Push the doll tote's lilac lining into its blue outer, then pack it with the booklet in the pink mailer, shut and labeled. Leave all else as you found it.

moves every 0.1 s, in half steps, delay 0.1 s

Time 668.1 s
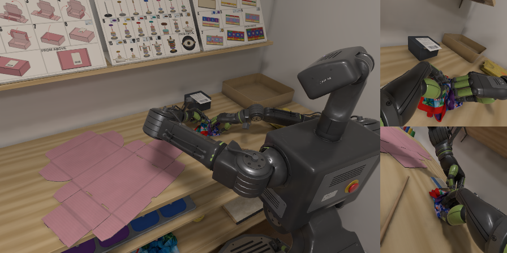C535 R538678492469594512412466533014t513545621i520576625m504573625r488578622l479538555e650650472 L524667500582557502502500400000t516459623i524448626m506451623r491463559l479462554e478608407

R499508498497500490500 L494496500
R499508498496500493500
L497496500
hold
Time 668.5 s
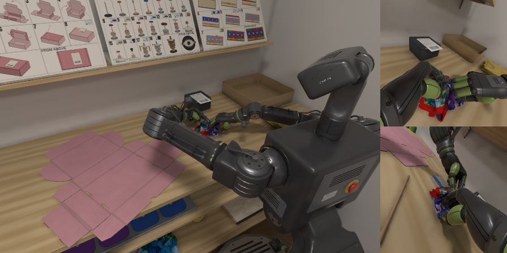C535 R538678492473596510410472534014t512546621i520576625m504574625r488578622l479538555e648648473 L523667500582557502502500400000t516459623i524448626m506451623r491463559l479462554e478608407

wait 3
Rt500494503i501506500m500507500r500507500
Rt500491503i500512500m500512502r500512500
Rm500512502r500512500
Ri500509500m500512501r500512500
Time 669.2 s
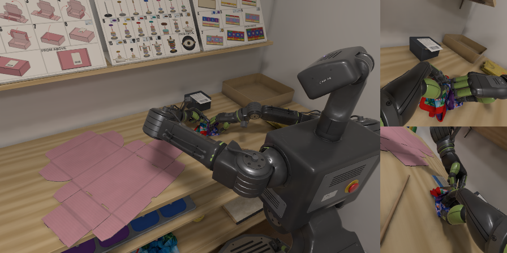C535 R538678492474596510410472534017t513548621i521583625m505578625r488586622l479538555e648648473 L523667500582557502502500400000t516459623i524448626m506451623r491463559l479462554e478608407

Ri500506500m500512501r500509500
Rm499512501
Ri500505501m499512501
Ri500505500
Ri500505500m500510500
Ri500506499m500510499
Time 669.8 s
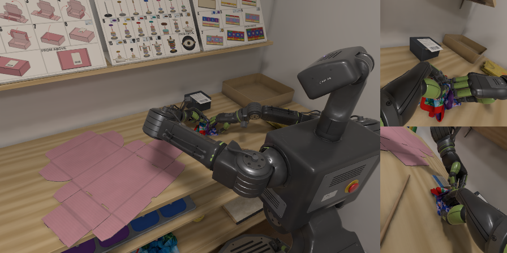C535 R538679492474596510410472534023t513549620i521589626m504585627r488595622l479538555e648648473 L522666500582557502503500400000t516459623i524448626m506451623r491463559l479462554e478608407

hold
Ri500505500m500510499
Rm500511500
Rm500511500
Ri501506499
Ri501506499m500511499
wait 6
R499504498
R499504498501498502500
R500504497501498504500 L506498498
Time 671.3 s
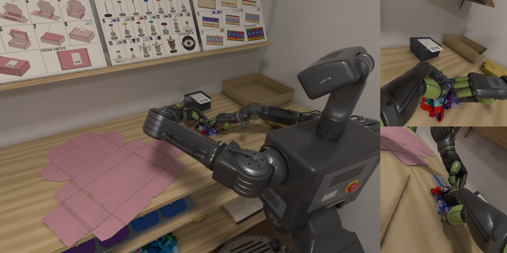C535 R538679492474596510410472534027t513549620i521593626m504589626r488596622l479538555e648649473 L522666500582557502503500400000t516458623i524448626m506451623r491463559l479462554e478608407

R503506497502500506500 L506496498
R503506497504500507500 L506496498
R500506497504500507500
R500506497502500506500 L504498499
